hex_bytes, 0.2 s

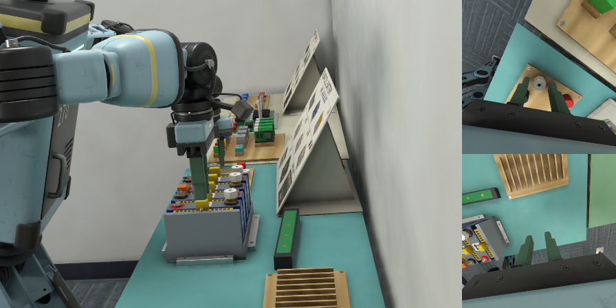R -81 364 1143, 0 100 -2, -9 -2 -100, 24. L -97 538 1923, 0 100 0, 97 0 25, 39. Base. Camera 572, -2 26 97, 100 9 0

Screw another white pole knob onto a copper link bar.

800800800800800800C7980280180E800800800A52800800800
